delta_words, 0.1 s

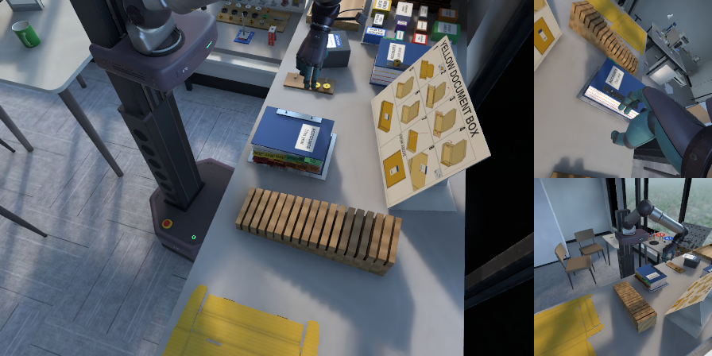R 130 730 820, 0 100 0, -40 0 -92, 43, tips 15 18 125, 23 75 125, 6 75 125, -10 40 66, -21 39 59. Base. Camera 882, -1 84 54, 100 2 0

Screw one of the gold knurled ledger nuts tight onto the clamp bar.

R right 32 down 18 away 61 cw 5 close 5t500502500i500496500m500496500r500500500l500500500 B500500500
